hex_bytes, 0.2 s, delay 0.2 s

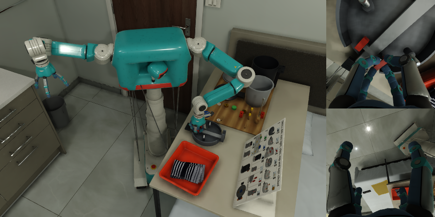R -569 790 994, 0 100 0, 100 0 8, 126, tips 0 -73 123, 72 0 123, 0 72 123, -72 0 123. L 163 1194 1037, -1 100 0, 91 1 -42, 25, tips 0 18 123, 10 0 124, 0 -21 123, -11 0 123. Base. Camera 1239, -2 70 72, 100 3 0

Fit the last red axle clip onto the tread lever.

8008008008008008000008008008008008008008008008008008008008007EA80371A801802EBA80080080080080080080D7F9806800800800800800800
